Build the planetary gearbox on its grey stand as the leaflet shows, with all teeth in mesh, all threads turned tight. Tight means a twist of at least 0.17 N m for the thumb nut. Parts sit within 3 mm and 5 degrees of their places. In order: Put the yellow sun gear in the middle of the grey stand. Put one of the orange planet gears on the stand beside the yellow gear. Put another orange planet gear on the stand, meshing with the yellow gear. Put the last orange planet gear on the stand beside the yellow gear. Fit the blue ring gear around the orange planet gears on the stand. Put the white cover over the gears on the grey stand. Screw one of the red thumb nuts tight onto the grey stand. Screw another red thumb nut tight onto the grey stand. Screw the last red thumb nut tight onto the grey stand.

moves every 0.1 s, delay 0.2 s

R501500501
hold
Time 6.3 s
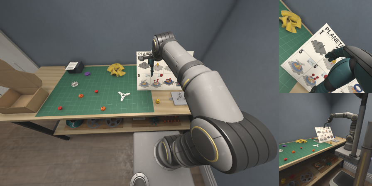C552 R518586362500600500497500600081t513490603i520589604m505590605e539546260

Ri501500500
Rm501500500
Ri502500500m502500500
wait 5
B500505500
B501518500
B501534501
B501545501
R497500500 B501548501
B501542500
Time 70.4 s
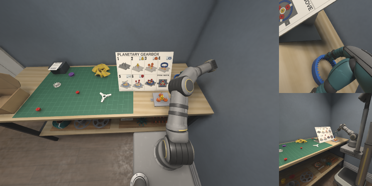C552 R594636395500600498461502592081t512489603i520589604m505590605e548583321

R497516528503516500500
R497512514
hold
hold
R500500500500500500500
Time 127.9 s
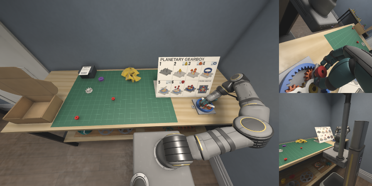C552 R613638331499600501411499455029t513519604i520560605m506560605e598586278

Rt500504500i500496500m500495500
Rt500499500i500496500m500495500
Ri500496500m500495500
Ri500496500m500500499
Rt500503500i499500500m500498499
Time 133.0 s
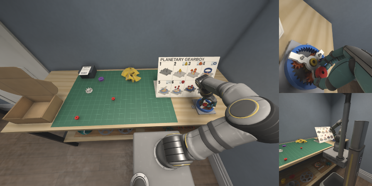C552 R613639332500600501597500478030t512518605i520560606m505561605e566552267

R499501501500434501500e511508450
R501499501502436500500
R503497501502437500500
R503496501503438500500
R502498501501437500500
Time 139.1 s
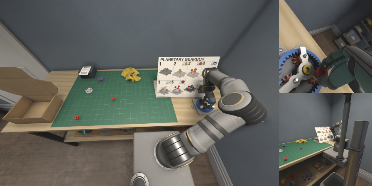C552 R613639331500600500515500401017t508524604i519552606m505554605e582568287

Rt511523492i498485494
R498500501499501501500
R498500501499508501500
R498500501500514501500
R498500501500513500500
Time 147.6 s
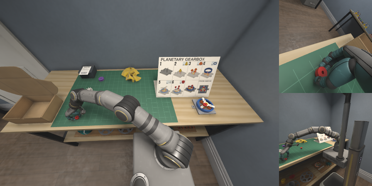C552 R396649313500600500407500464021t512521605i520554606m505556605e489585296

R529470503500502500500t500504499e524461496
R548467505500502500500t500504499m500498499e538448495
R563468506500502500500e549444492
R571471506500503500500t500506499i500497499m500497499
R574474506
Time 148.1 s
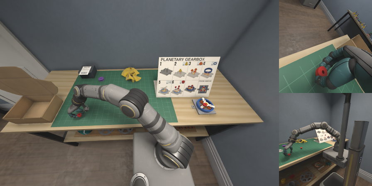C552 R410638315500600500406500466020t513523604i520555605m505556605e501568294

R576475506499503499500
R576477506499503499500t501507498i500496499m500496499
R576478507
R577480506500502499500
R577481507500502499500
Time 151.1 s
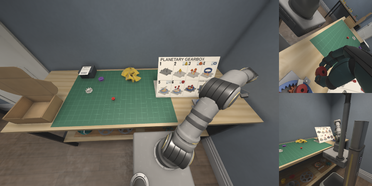C552 R612627331500600499400500491019t513523604i521555605m506555605e572566297

R534523502
R516516501500501499500
R507508501
hold
hold
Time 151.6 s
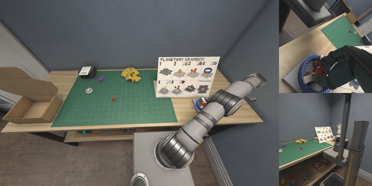C552 R626635331500600499400500494019t513523604i521555605m506555605e584581299

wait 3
R499500500
hold
hold
R499500501
hold
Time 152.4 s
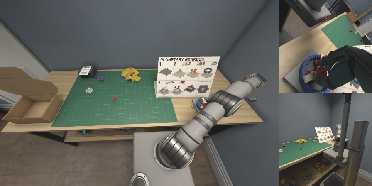C552 R626635332500600499400500494019t513523604i521555605m506555605e584581299

hold
R500503500501500501500
R500505500502500501500
R500507500502500501500
R500507500
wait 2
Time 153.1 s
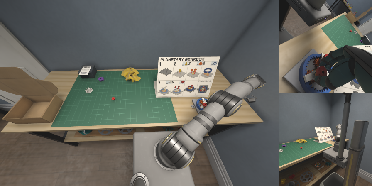C552 R626637332499600501400500494019t513523604i521555605m506555605e585581299

R499501500
hold
hold
R499500501499506500500t501509498i499497500m500496499
R499500502498514499500t501510498i499496500
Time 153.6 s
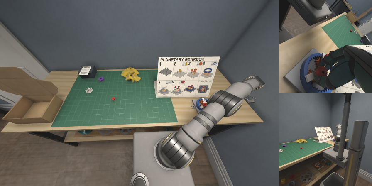C552 R626638332499600502400499494019t513523604i521554605m506555605e585581299

R499501501498532499500t501511498
R499501501499549499500i499496499
R499501501500561500500
R499500501500565500500e473460482
R499500501501566500500
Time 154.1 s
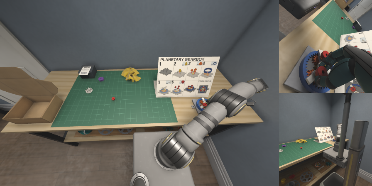C552 R626638332501600500406501535019t513523604i520554605m506555605e581572294

R500501501501567500500
R500501501501566500500
R500501501500566500500
R499501501500565500500
R499501500500564500500
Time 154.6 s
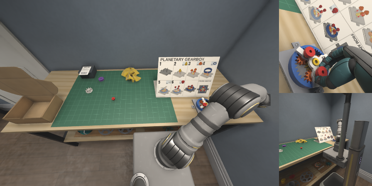C552 R626638332500600500479500598019t512523604i520554605m506554605e565556286

R500501500500559500500
R500501500500553500500
R500502500500548499500
R500502501500546499500
R500502501499544499500t503508498i499494498m499494498e462511540
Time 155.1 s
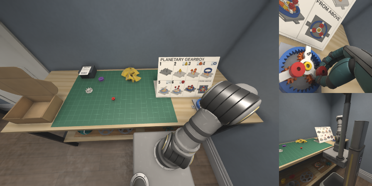C552 R626638332499600500565501576018t512524604i520555605m506556605e551549280

R500502501499546499500
R500500501499552499500
R500499501499559499500
R500499502499563499500
R500499502498565499500
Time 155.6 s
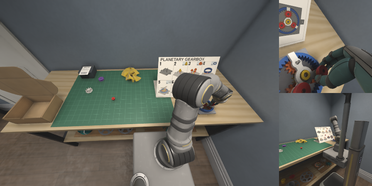C552 R626638332499600501599501513018t514524604i520555605m505555605e532561304

R500500501498566499500t500509498
R500500501498566499500
R500500500499566499500
R500501500499566500500
R499501500500566500500e563525504
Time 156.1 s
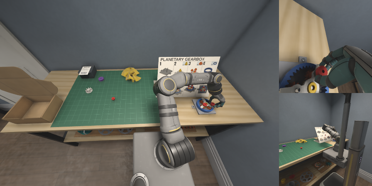C552 R626638332500600500565500424018t513524604i520555605m505555605e536588324

R499500500500562500500
R499500500500552500500
R499500500500542501500e545501486
R499501499500536501500e540488481
R499501499500530501500e536477476
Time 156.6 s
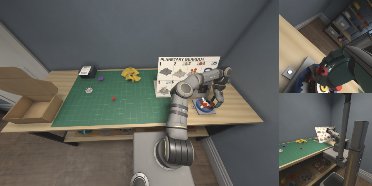C552 R626638332501600499479500402018t513524604i520555605m505555605e560595323

R499500500501520500500
R499499501501511500500t500507498i499497499m500498499e514487487
Rt500502500i500499500m500499500
R499500501500496500500t501500500i500501500m500501500
R499500501500474500500t500499500i500502500m500502500
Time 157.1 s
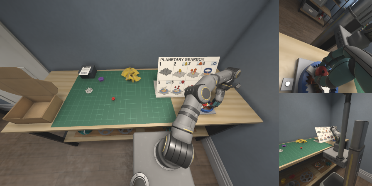C552 R626638332500600500447500415019t513523605i520554605m505554605e571589315

R499500501500452500500t500498500i500503500m500502500e460474507
R499499501500437500500t500498500i500503500m500503500
R499499500500431500500t500497500i500503500m500503500
R499499500499430500500i500502500
R500499500499430500500
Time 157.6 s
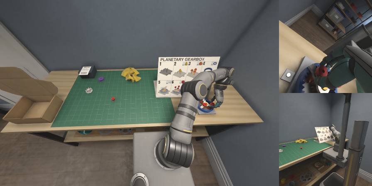C552 R626638332500600500499500400025t513520605i520558605m505558605e555578317

R500500500499430500500m500501500
R499500500499430500500i500501500
R499500500500430500500
R499500501500432500500
R499501501500436500500
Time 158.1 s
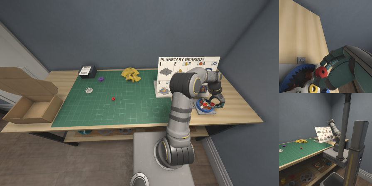C552 R626638332500600499587500450029t513518605i520560605m505560605e541559302

R499501501500440500500
R499500501501448500500
R501498500501456500500
R501497500501463499500
R501498500500465500500
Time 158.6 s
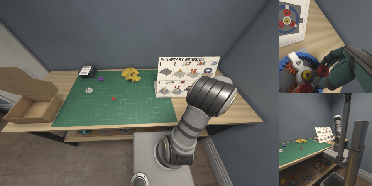C552 R625639332499600499592501539029t513518605i520560605m505560605e550549281

R501499501500463500500
R501499501501460501500
R501499502501457500500
R501498502502450500500
R500499502501441500500
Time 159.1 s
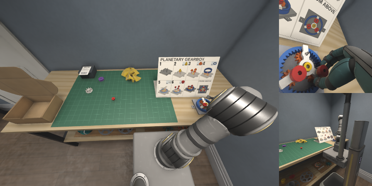C552 R626639331500600498557501582029t513518605i520560605m505560605e559550273

R501500501501435501500
R501500501500432501500
R500501500500431501500
R500501499500431500500
R499501499500432500500
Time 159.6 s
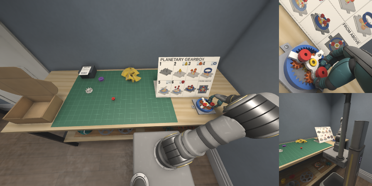C552 R626638332500600500468500595029t513518605i520560605m505560605e577559276

R500500500499432500500
R500499500499432501500
R500499500499433501500t500502499
R499499501499447501500t500506499i500496500m500496500
R499500501499466500500t500505500
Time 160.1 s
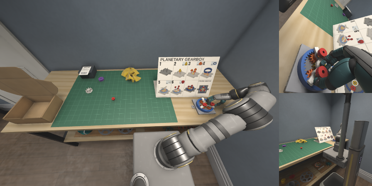C552 R626638332500600500402500520029t513518605i520560605m505560605e590578288

R499500501500484500500i500496500m500496500
R499500500500494500500t499498500i500496500m500496500
R499499501i500496500m500496500
Ri500496500m500495500
Rt500501500i499500500m501500500
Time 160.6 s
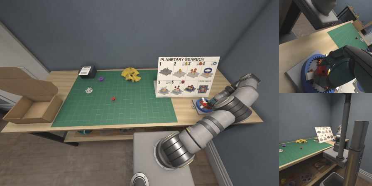C552 R626639332500600500402500479022t513521605i520555605m505555605e590583293

Rt500506499i499499499m500499499
R500500500500517499500t501510498i499497499m500497498
R500500500500539499500t501512498i499495499m499495498
R500499500500558500500t501510498
R500499500500566500500t501510498i499495499
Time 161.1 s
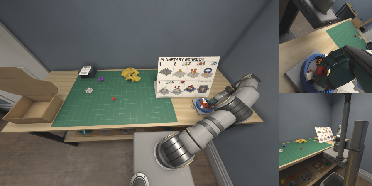C552 R626639332501600500400501497019t513522604i520554605m505554605e590580290

R500499500500569500500m500495498
R499499500501569500500
R499500500501569500500
R499500500501569500500
R499500500500568500500
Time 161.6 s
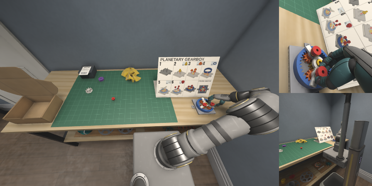C552 R626639332500600500446500584019t512522604i520553605m505553605e580562276

R499500500500568500500
R499500500500564500500
R499500499500558499500
R499500500499552499500
R499500500500545499500
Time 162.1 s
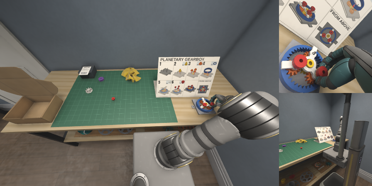C552 R626639332499600499542501591018t511523604i520554605m505554605e561550273

R499500501500539499500t503508498i499493498m500493498
R499500502500535500500
R499500502500534500500
R499501502499538500500
R499500501499543499500
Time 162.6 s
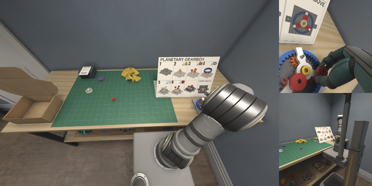C552 R626639332499600501587501549018t512524604i520555605m505555605e551549279

R499500501498549498500e473515545
R500499501498557498500
R500499502498563499500
R500499502498567499500
R499499502498568499500
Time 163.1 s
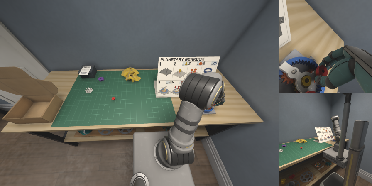C552 R626638331499600501596501474018t513523604i520554605m505554605e542556297

R499500502499568499500
R499500502499568500500
R499500502500568500500
R499500502500568501500
R499500502500568501500
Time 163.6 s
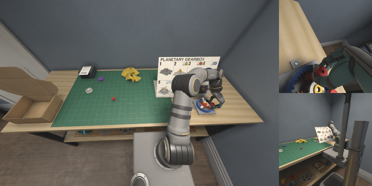C552 R626638332501600501525500403018t512523604i520554605m505554605e551575316

R499500501499562501500
R500500501499542501500
R500500501500522501500t501506499i499496499m500497499
R500500501500508501500t500502500i500499500m500499500
R500500501500496501500t500499500i500501500m500501500
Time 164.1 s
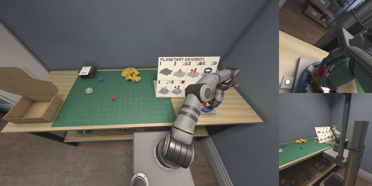C552 R626639332501600500449500414019t513523604i520554605m505554605e570587315

R500500501500474500500t500499500i500502500m500502500
R499500501500452500500t500498500i500502500m500502500
R499499500500437500500t500497500i500502500m500502500
R500498500499431500500i500503500m500503500
R500498500499430500500
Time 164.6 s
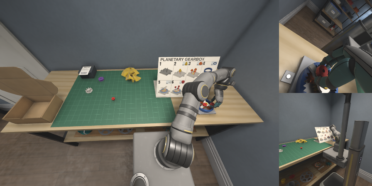C552 R626639332500600501490501400024t512520605i520557606m505557606e560581317

R500499500499430500500m500503500
R499499500499431500500
R499499500499431499500
R499500500500431500500
R499501500500432500500
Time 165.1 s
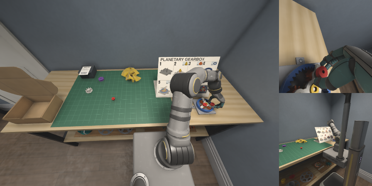C552 R626638332500600500582500442029t512519605i520560606m505560606e542562306

R499501501500437500500
R499501501501442500500
R500499501501449500500
R501497501501457500500
R502497500500463499500
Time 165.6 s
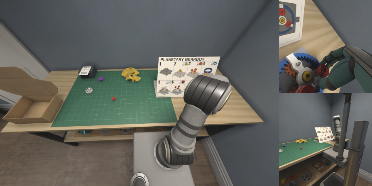C552 R625639332499600499595501533029t512519605i520560606m505560606e548550284

R502498500500466500500
R501499500500464500500
R501498501501460501500
R501498502501456500500
R501498503501450500500
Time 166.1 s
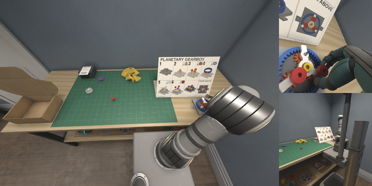C552 R626639331500600498562502578029t512519605i520560606m505560606e557549274

R500499502501442500500
R500500501501435501500
R501500500501432501500
R501501500500431501500
R500501499500431500500
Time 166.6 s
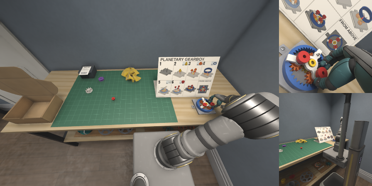C552 R626638332500600500479500598029t512519605i520560606m505560606e572556274

R499501500499432500500
R499500500499432500500
R500499500499432501500
R500499500499432501500t500501500i500498500m500499500
R500499500499445501500t500506500i500494500m500494500
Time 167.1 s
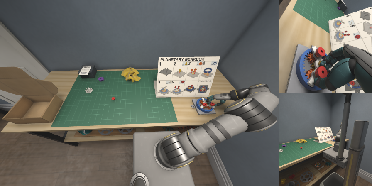C552 R626638332501600500405501530029t512519605i520560606m505560606e588574284

R499499501499466500500i500494500
R499499501500484500500t500505500i500494500m500494500
Rt500499500i500497500m500494500
Rt500502499m500499499
Rt500507498i499496498m500498498
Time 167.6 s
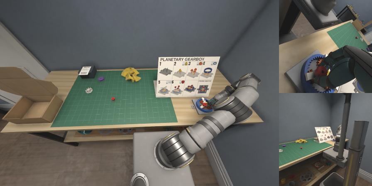C552 R626638332500600500402500479020t513521605i521554606m505554606e590583292

Rt500512497i499495498m500497498
Rt500513497i499494498m500495498
R500499500500515500500
R500499500500537500500
R499499500500556499500
R499499500500566500500t502511497
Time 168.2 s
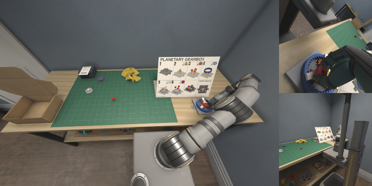C552 R626638332500600500400500495018t512523604i521554605m506554605e590581290

R499499501500568500500
R499499501501569500500
R499499500501569500500
R499499500501569500500
R500500500500568500500
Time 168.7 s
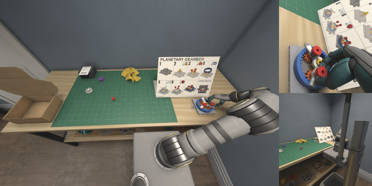C552 R626638332500600500444500583018t512522604i521553605m506553605e580562276

R499500500500568500500
R499499500500564500500
R499500500500558499500t504512497
R499500500499552499500
R499500500500545499500
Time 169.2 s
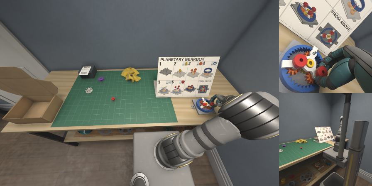C552 R626639332500600499540501592018t511523604i521553605m506554605e561550273

R499500501500539499500i498492498m499494498
R498500502500535500500
R498500502500534500500
R499500502499537500500
R499500501499542499500
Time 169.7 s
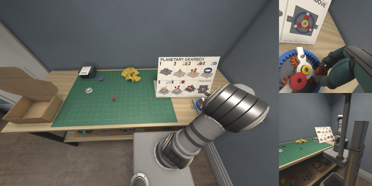C552 R626639332499600501586501551018t512524604i520555606m505555605e551549278

R500499501498548499500
R500499501498555498500
R500499501498562498500
R500499501498566499500
R500499502498568499500e508538551
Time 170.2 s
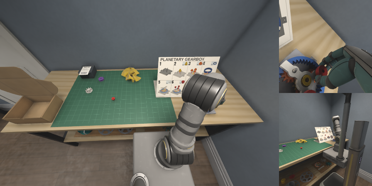C552 R626639332499600501598501478018t513524604i520555606m505554605e543554295

R500499502499568500500
R499500501499568500500
R499500501500568500500
R499500501500568500500
R500500501500568500500
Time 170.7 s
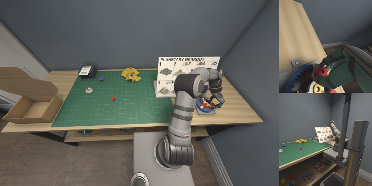C552 R626639332500600500530500404018t513523604i520554606m505554605e552572314

R500500501500564501500
R500500501499545501500
R499500500500524501500t501508498i499494498m501496499
R499499500500509500500t500503500i500498500m500499500
R499499500500500500500t500499500i500501500m500501500
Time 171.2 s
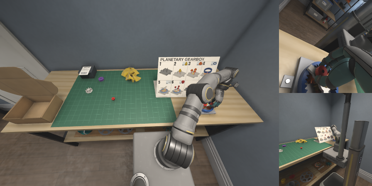C552 R626639332500600499451500413018t513523604i520554606m505554605e570586315

R500500501500479500500t500499500i500502500m499502500
R500500501500456500500t500499500i500502500m500502500
R500499500500439500500t500498500i500503500m500503500
R500498500500432500500t500497500i499504500m500504500
R500498500499431500500
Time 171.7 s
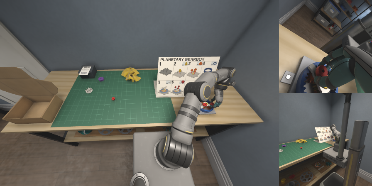C552 R626639332500600500488500401023t513521605i521557606m505556605e561580316

R500499500499430500500i500503500
R500499500499430500500m501501500
R499500500500430500500i500500499
R499500500500431500500
R498501500500432500500
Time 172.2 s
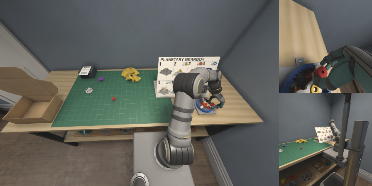C552 R626638332500600500580500440029t513519605i520561606m505560605e544561305

R499501501500437500500
R499501501500442500500
R500499501501449500500
R501498501501456500500
R502497500501462499500
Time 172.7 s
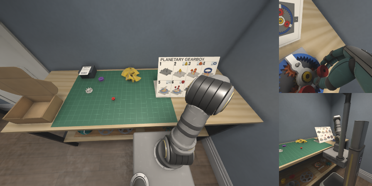C552 R625639332499600499595501530029t513519605i520560605m505560605e548550284

R502498500500465499500
R501498500500464500500
R501499501500461501500
R500499502501457501500
R501498502502451500500
